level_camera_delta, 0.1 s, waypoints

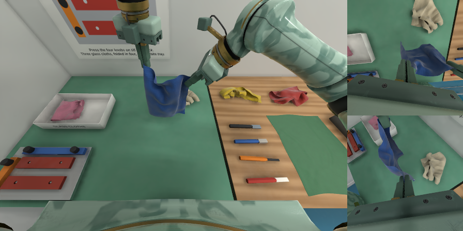R 52 251 312, -55 81 22, 38 1 92, 2. L -90 212 353, 0 100 0, 94 0 -34, 2. Base. Head 0 55. Camera 1290, 0 82 57, 100 0 0

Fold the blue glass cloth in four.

R506490497498497493501 L497500499500473500503 B500500500 E499500
